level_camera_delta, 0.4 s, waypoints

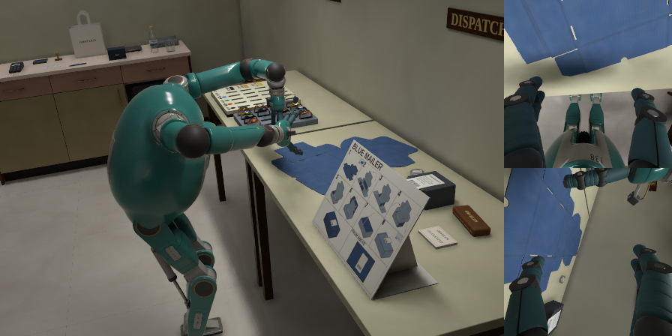R 111 656 1725, 55 28 79, 2 -95 33, 126, tips 0 -75 146, 12 74 147, -12 74 147. L 47 716 1911, 0 100 0, 13 0 -99, 126, tips 0 75 145, 12 -74 147, -12 -74 147. Base. Camera 879, -4 41 91, 100 9 0

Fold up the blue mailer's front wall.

R552587439453526519500t500500500i500500500m500500500 L500501500500500500500 B500500500
